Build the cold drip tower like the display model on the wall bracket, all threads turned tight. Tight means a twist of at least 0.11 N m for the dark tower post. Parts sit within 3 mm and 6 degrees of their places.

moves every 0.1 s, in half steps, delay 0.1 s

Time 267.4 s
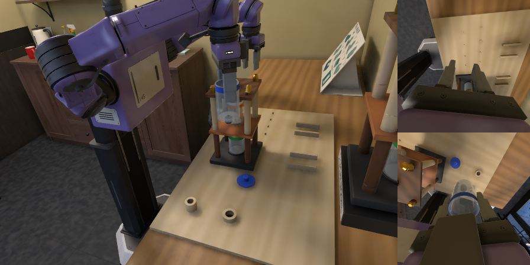C531 R508564413500600499511499401057e430529385 L542589521500600500578500438038e511554596

R527444635e550452579
R527444635e550456586
R527446635e550460594
R528456634e548468595
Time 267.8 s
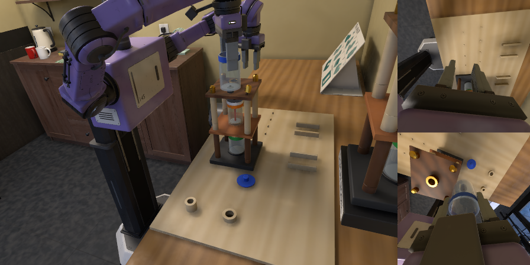C531 R513554437500600499512499401057e439520400 L542589521500600500578500438038e511554596

R527474628e546478591
R519508592e535494556
R511536550
R504538514
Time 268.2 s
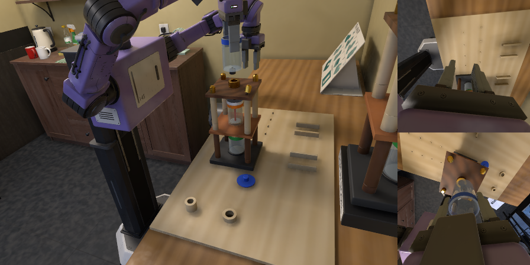C531 R517551459500600499512499401057e446515416 L542589522500600500578500438038e511554596

hold
hold
R498500501
hold
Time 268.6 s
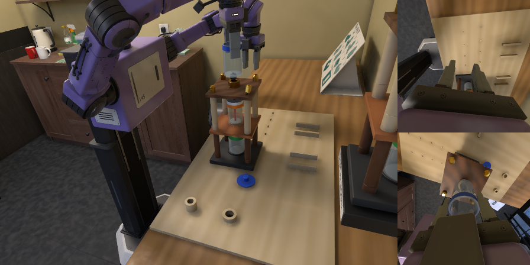C531 R517555459500600500512500401057e448517415 L542589521500600500578500438038e511554596

hold
R501500497
R501500497
R502502499
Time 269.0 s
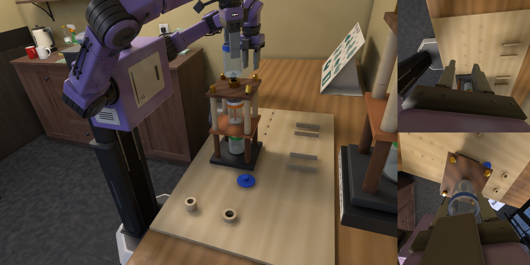C531 R517555459500600500512500401057e448517415 L542589521500600500578500438038e511554596

R500504500
R500506500
R500508500
R500510500
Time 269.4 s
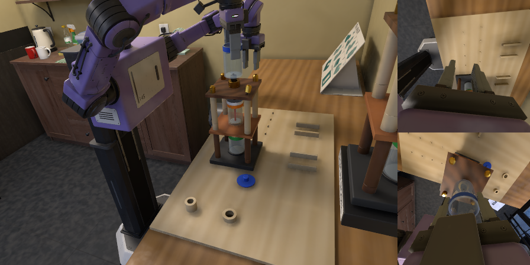C531 R518556459500600500512500401057e448517415 L542589521500600500578500438038e511554596

R500512500
R500512500
R500510500
R497510499
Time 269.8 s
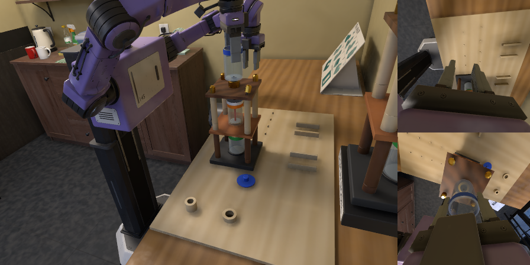C531 R518558459500600500512500401057e448517414 L542589521500600500578500438038e511554596

R497510499
hold
hold
R500500500
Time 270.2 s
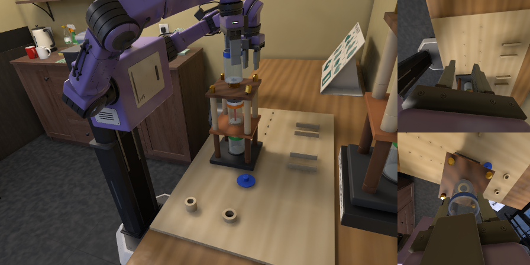C531 R518560459501600500512500401057e448518413 L542589521500600500578500438038e511554596

hold
hold
R500500500500500500515
hold
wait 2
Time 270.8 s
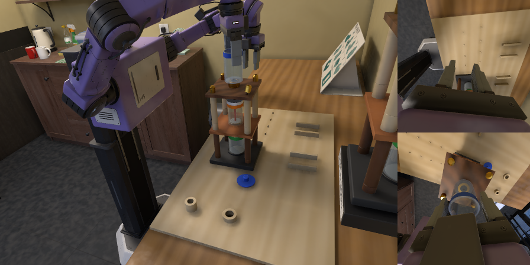C531 R518560459500600500512500401072e448518413 L542589521500600500578500438038e511554596

R498486501
R498462501
R500426496e496484527
R501392490500502500500e496478543
R501396464500506500500e494480532
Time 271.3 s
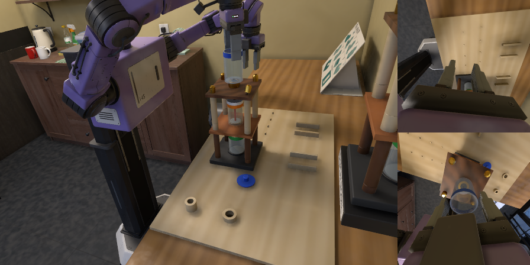C531 R518552459500600500512500401072e447515417 L542589521500600500578500438038e511554596

R504430424500514500500e487488501
R505482385500522500500e485502462
R507522365501526502500e482516438
R507556370501526502500e482528426
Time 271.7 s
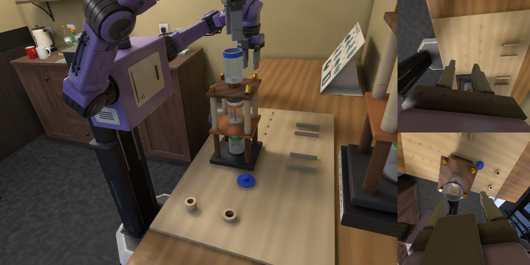C531 R518540448500600500504500400072e445514417 L542589522500600500578500438038e511554596

R505580385498522501500e481536422
R505604411498518501500e484542423
R503620434498512501500e487548428
R502632458500508500500e491550437
